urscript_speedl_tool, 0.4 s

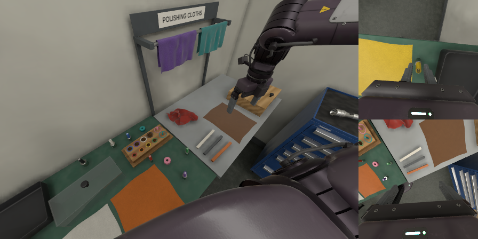R 252 334 364, 0 100 0, 92 0 38, 110. L -685 625 -218, 0 100 0, -69 0 72, 28. Base. Camera 682, 0 75 66, 100 0 0

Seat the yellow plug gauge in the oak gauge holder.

speedl(in_tool([0.000, 0.000, 0.000, 0.00, 0.00, 0.00]), a=5) # right
rq_move(0) # right
speedl(in_tool([0.001, -0.001, 0.000, 0.00, 0.00, 0.00]), a=5) # left
rq_move(255) # left
set_base([0.000, 0.000, 0.000])
